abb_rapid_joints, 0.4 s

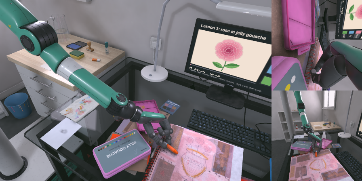R joints 82 43 19 79 -13 -150, 220 -822 775, -28 -74 -62, 93 -36 1, 0, tips 22 44 153, 24 72 155, 9 54 83. Camera -232 -931 1411, 67 39 -63, 52 -85 2
MoveAbsJ [82.3,43.5,19.2,78.7,-13.5,-150.3], vmax, fine, tool0;
g_MoveTo 0.0;
Set_thumb [21.7,44.2,152.7];
Set_index [24.3,72.4,154.6];
Set_middle [8.6,53.9,83.2];

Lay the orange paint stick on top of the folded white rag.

MoveAbsJ [82.3,40.9,25.3,65.2,-14.6,-136.4], vmax, fine, tool0;
g_MoveTo 0.4;
Set_thumb [22.4,54.5,149.2];
Set_index [26.0,61.8,150.9];
Set_middle [8.6,55.0,79.0];
